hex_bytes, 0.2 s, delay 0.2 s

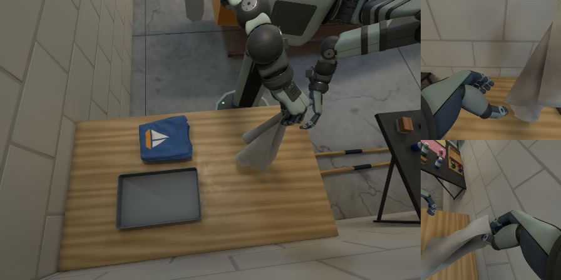R 214 465 244, 10 99 -9, 74 -13 -66, 0, tips 14 34 103, 18 47 105, 4 46 104, -10 41 103. L 345 672 336, -66 67 -36, -49 -1 87, 52, tips 12 -7 105, 18 -71 105, 3 -72 105, -11 -72 102. Base. Camera 982, 3 94 35, 100 -3 0

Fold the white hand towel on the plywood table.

800800800800800800FFF8008008008008008008008008008008008008008008008008008005B4800800800800800800800800800800800800800800800
